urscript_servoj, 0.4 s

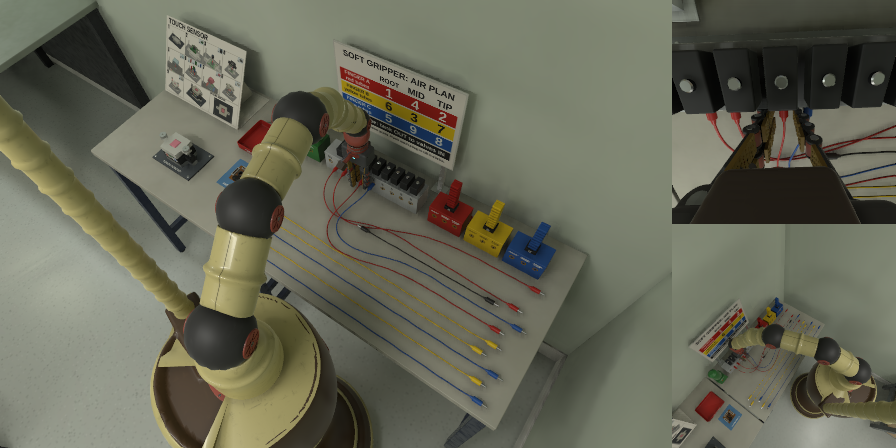R joints -34 56 24 61 0 38 16, 617 400 901, 0 0 -100, 32 -95 0, 27. Torso joints 427. Base. Camera 109 -364 2135, 24 47 -85, 81 -57 -9
servoj([-0.5985, 0.9748, 0.4239, 1.0681, -0.0038, 0.6709, 0.2794])
rq_move(203)
set_torso([0.427])
set_base([0.000, 0.000, 0.0000])

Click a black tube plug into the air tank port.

servoj([-0.5984, 0.9442, 0.4275, 1.0901, -0.0041, 0.6755, 0.2794])
set_base([0.000, 0.000, 0.0001])
